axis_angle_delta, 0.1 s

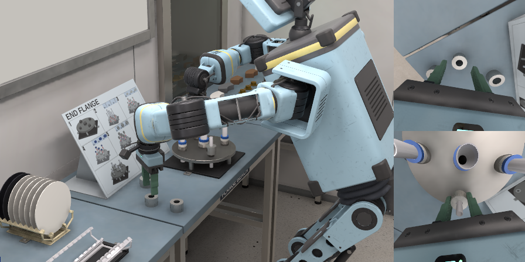R 503 -58 81, 0 1 -100, 44 90 1, 34. L 453 365 64, 0 0 -100, 78 -62 0, 59. Base. Camera -411 1769 908, 42 -83 -37, -90 -45 -1

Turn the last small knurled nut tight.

right position: 0.1 0.0 0.0; rotation: 0.01 0.00 -1.00 26.4; gripper: 2.5
left position: 0.0 0.0 0.0
base: 0.0 0.0 0.0
